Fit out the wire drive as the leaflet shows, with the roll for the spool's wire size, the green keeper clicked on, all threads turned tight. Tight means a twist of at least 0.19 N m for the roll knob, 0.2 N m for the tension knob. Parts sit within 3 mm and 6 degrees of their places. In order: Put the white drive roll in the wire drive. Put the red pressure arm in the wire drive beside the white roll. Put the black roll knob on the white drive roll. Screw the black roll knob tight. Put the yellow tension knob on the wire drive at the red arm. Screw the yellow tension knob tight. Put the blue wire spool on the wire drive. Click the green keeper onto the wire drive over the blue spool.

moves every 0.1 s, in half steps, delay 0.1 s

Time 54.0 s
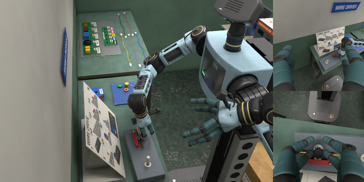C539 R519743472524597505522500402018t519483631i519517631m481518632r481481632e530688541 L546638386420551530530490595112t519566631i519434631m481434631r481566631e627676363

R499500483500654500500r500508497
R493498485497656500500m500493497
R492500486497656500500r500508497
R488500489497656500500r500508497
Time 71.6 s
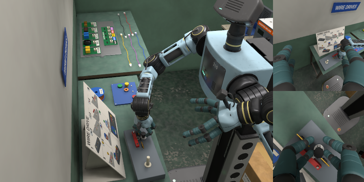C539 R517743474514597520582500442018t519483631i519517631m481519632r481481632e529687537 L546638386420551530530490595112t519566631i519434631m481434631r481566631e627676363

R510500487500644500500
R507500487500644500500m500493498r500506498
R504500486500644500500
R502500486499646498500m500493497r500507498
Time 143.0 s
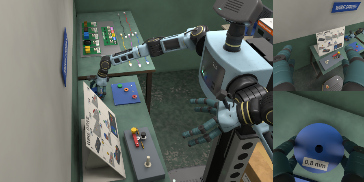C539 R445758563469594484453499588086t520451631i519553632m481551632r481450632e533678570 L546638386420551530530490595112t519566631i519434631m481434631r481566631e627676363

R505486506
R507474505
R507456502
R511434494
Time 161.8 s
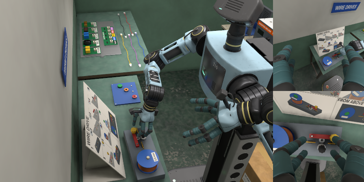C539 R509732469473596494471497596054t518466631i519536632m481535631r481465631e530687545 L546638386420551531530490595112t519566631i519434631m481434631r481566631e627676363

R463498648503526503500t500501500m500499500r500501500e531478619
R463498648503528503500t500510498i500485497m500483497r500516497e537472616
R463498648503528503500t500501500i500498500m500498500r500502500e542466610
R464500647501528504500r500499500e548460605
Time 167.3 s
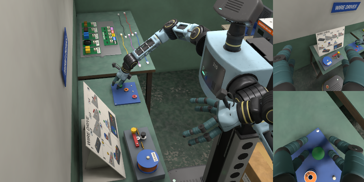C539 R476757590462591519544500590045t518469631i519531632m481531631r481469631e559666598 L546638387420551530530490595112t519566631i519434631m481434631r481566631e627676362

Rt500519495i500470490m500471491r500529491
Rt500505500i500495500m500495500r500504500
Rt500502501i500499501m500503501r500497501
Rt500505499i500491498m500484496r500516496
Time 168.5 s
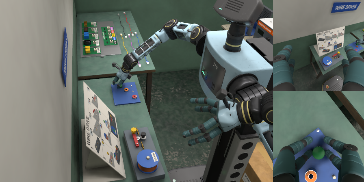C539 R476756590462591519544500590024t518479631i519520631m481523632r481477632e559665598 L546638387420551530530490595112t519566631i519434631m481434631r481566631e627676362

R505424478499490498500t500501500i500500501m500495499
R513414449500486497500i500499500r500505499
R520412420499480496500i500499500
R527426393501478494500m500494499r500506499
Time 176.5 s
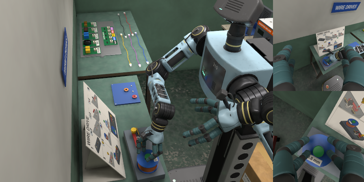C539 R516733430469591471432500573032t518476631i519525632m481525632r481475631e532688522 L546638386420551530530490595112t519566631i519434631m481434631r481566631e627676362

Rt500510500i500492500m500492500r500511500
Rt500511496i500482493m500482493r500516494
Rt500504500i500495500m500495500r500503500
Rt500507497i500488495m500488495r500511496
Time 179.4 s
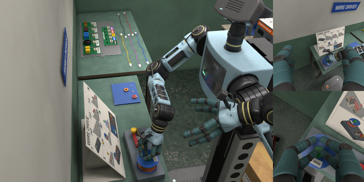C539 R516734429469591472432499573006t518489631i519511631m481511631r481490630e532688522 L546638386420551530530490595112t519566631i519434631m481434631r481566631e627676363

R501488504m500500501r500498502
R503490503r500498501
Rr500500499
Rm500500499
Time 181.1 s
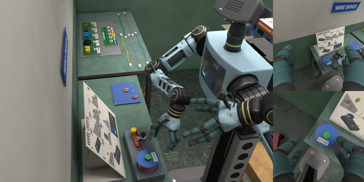C539 R533715433468590471432500573079t518452631i519548631m481548631r481452631e530685520 L546638386420551530530490595112t519566631i519434631m481434631r481566631e627676362

hold
hold
R507500502
hold
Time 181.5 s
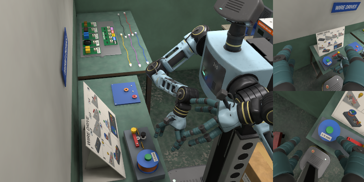C539 R538715433468590471432500573079t518452631i519548631m481548631r481452631e531686519 L546638386420551530530490595112t519566631i519434631m481434631r481566631e627676363

hold
hold
hold
hold
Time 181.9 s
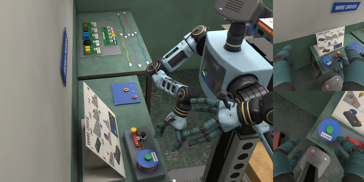C539 R538715433469591471432500573079t518452631i519548631m481548631r481452631e532686519 L546638386420551530530490595112t519566631i519434631m481434631r481566631e627676363

hold
hold
hold
hold
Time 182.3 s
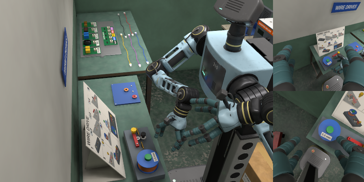C539 R538715433469591471432500573079t518452631i519548631m481548631r481452631e532686519 L546638386420551530530490595112t519566631i519434631m481434631r481566631e627676363

done
